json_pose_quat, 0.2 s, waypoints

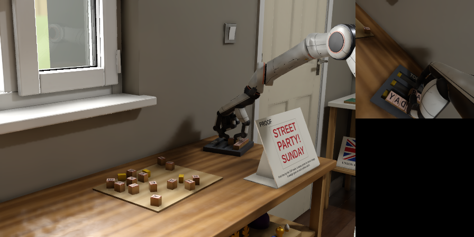R 671 -389 781, -8 3 -100, 100 -2 -8, 7, tips 25 46 155, 25 85 157, 9 64 89, -15 61 79, -31 59 73. Base. Camera 179 1162 1218, 42 -88 -21, -90 -43 1
{"arm": {"position": [0.671, -0.389, 0.781], "rotation": [0.040, -0.714, -0.699, 0.018], "gripper": 0.007, "thumb": [0.025, 0.046, 0.155], "index": [0.025, 0.085, 0.157], "middle": [0.009, 0.064, 0.089], "ring": [-0.015, 0.061, 0.079], "little": [-0.031, 0.059, 0.073]}, "base": [0.000, 0.000, 0.000]}

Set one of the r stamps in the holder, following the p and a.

{"arm": {"position": [0.669, -0.392, 0.779], "rotation": [0.024, -0.716, -0.697, -0.001], "gripper": 0.000, "thumb": [0.026, 0.058, 0.149], "index": [0.027, 0.074, 0.152], "ring": [-0.014, 0.061, 0.079], "little": [-0.030, 0.059, 0.073]}}
